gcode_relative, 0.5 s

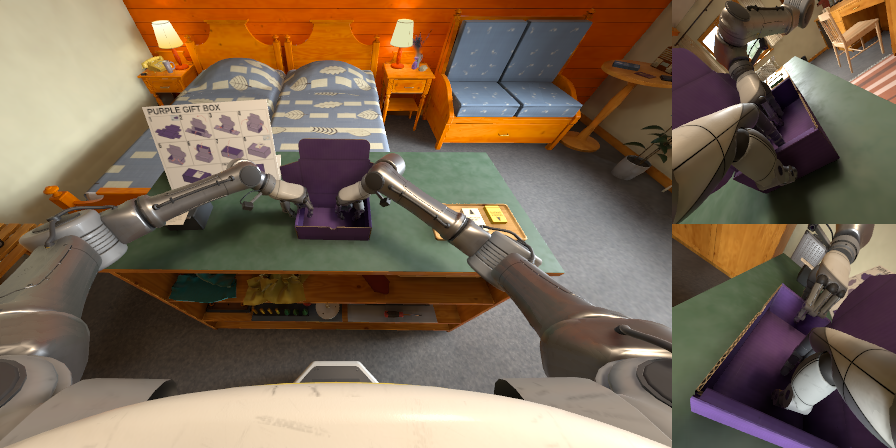R 635 -47 20, 0 -3 -100, 12 99 -3, 14, tips 15 30 134, 16 73 136, 7 47 80, -11 43 71. L 622 110 46, 4 -17 -98, -7 98 -18, 15, tips 15 -29 135, 17 -71 135, 7 -47 72, -11 -43 71. Base. Head 0 52. Camera 138 -3 630, 61 0 -79, 0 -100 0

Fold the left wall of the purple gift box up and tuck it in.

T1 G91 G1 X2.5 Y0.2 Z35.3 A0.0 B0.0 C0.0 S19.3
T1 M100 (index) 0.1 -1.4 0.5
T2 G91 G1 X0.2 Y4.3 Z74.5 A0.0 B0.1 C0.0 S10.6
T2 M100 (thumb) 0.1 -0.9 -0.5
T2 M100 (middle) -0.2 0.7 3.7
M100 (base) 1.0 0.1 0.0
